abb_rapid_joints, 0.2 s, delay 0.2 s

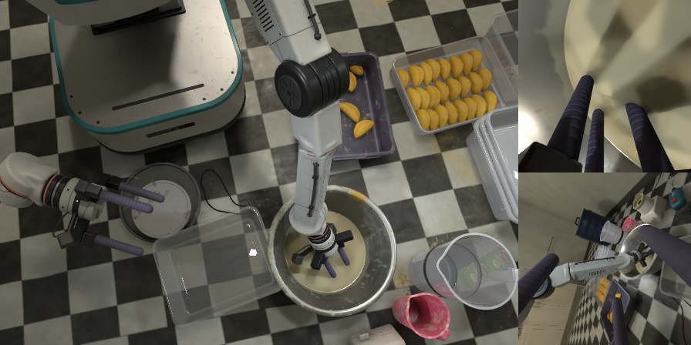R joints 62 67 84 126 106 -12 -19, 540 -50 457, 53 83 -17, 77 -56 -31, 116. L joints 70 13 19 49 28 28 -135, 736 352 41, 59 26 -77, -70 -31 -64, 45. Torso joints 264. Camera 704 123 1193, -25 8 -96, 28 96 0
T_ROB_R: MoveAbsJ [62.0,66.7,84.3,125.9,106.3,-12.5,-18.6], vmax, fine, tool0;
T_ROB_R: g_MoveTo 116.0;
T_ROB_L: MoveAbsJ [70.3,12.7,18.7,48.7,28.4,27.7,-134.8], vmax, fine, tool0;
T_ROB_L: g_MoveTo 45.0;
Set_torso [263.9];

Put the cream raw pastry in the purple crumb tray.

T_ROB_L: MoveAbsJ [70.4,12.6,18.6,48.8,28.6,27.7,-134.9], vmax, fine, tool0;
T_ROB_L: g_MoveTo 32.2;
